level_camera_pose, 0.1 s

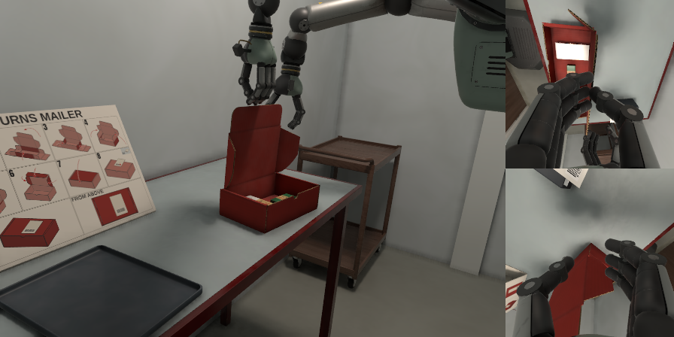R 107 189 1214, -8 99 -9, 99 9 7, 43, tips 0 -31 145, 23 29 147, 0 29 147, -23 29 147. L 9 98 1006, -4 100 4, -76 -6 64, 0, tips 0 8 145, 23 -4 146, 0 -6 147, -23 -2 146. Base. Camera 407, 2 28 96, 100 -6 0
R527547554492599491599509507043t500500500i500500500m500500500r500500500 L502525501496600504424494564000t500500500i500500500m500500500r500500500 B500500500

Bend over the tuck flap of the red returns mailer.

R527547553492599491599509507043t500501500i500501500 L502526502496600504424494564000t500497499m500504498
